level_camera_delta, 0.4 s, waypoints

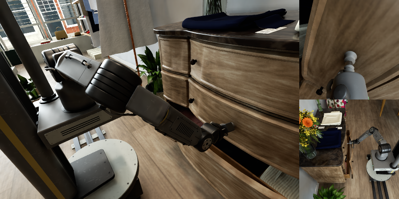R 273 469 503, 83 26 50, -21 -69 70, 40. Base. Camera 768, -7 51 86, 99 14 0

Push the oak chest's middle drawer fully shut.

R516498509500500500500 B500500500
